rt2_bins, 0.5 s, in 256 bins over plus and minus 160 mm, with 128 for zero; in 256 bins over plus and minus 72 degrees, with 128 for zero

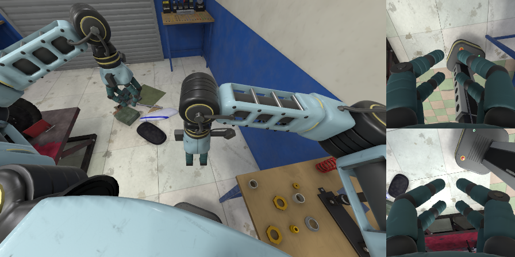R 284 73 1077, 0 1 -100, -94 -34 0, 14, tips 18 -15 131, 19 15 131, -19 15 131, -19 -15 131. L 387 359 1126, 0 0 -100, 35 -94 0, 16, tips 18 16 131, 19 -16 131, -19 -16 131, -19 16 131. Base. Camera 122 27 1448, 55 18 -81, 32 -95 0

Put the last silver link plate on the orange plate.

0 151 34 128 129 129 136 223 128 128 128 128 128 128 128 128 128 128 128 128 128 127 128 128 128 128 216 128 128 128 128 128 128 128 128 128 128 128 128 128 128 128
